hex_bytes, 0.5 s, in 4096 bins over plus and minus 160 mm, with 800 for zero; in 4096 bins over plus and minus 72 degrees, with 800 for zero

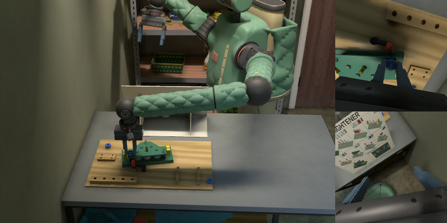R -102 810 1958, -18 90 -39, -91 0 41, 110. L -176 1064 1398, 0 100 0, -100 0 5, 25. Base. Camera 1140, -1 53 85, 100 2 0

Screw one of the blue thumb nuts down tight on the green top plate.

8008008008008008000008008008037FE7FBE9DCDF800800800
